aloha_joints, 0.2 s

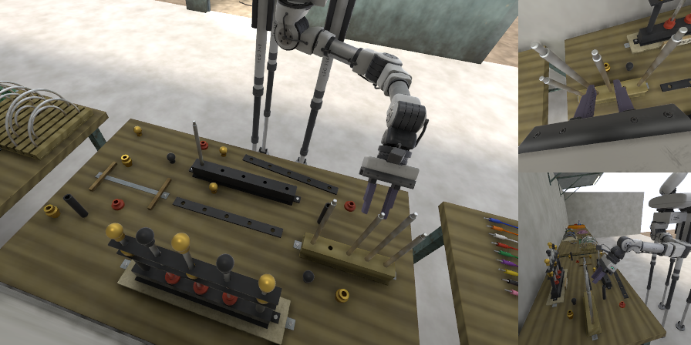R joints -77 86 77 80 98 58 -3, 866 361 1043, 70 0 -72, 0 -100 0, 33. Torso joints 666. Base. Camera 1247 164 1556, -61 -15 -78, -30 95 5
[-1.339, 1.504, 1.341, 1.403, 1.712, 1.013, -0.052, 0.30, 0.666, 0.000, 0.000, 0.000]

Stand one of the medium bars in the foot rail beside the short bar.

[-1.322, 1.495, 1.349, 1.381, 1.718, 1.001, -0.045, 0.30, 0.666, 0.000, 0.000, 0.000]
